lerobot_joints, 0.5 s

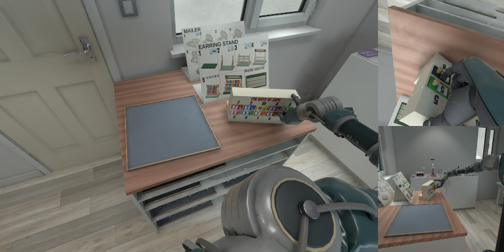R joints 103 141 -110 96 -114 38 19, 120 -769 937, 57 -80 -18, -10 15 -98, 56, tips 15 -2 125, 15 93 126, 6 44 74, -10 40 66, -21 39 60. Torso joints 702. Base. Head -50 48. Camera 99 -65 1422, 43 -51 -74, -77 -64 0
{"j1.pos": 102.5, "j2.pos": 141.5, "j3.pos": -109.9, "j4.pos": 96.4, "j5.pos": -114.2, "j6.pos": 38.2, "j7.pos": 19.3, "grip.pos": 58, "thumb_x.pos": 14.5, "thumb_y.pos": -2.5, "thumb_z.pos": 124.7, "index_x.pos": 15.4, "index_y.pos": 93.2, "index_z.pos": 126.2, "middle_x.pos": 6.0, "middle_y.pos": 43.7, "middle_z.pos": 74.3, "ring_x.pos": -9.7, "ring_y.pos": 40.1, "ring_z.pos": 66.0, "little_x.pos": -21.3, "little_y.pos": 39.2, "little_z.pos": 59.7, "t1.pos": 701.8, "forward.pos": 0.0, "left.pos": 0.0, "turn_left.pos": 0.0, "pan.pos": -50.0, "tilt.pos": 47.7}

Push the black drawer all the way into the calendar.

{"j1.pos": 95.3, "j2.pos": 141.8, "j3.pos": -103.6, "j4.pos": 99.7, "j5.pos": -107.1, "j6.pos": 44.8, "j7.pos": 18.1, "grip.pos": 40, "thumb_x.pos": 13.3, "thumb_y.pos": 15.2, "thumb_z.pos": 125.8, "index_x.pos": 15.6, "index_y.pos": 95.3, "index_z.pos": 125.8, "middle_x.pos": 6.1, "middle_y.pos": 43.7, "middle_z.pos": 74.4, "ring_x.pos": -9.7, "ring_y.pos": 40.1, "ring_z.pos": 66.1, "little_x.pos": -21.1, "little_y.pos": 39.2, "little_z.pos": 59.9, "t1.pos": 701.1, "forward.pos": -0.1, "left.pos": 0.1, "turn_left.pos": 0.0, "pan.pos": -49.9, "tilt.pos": 47.7}
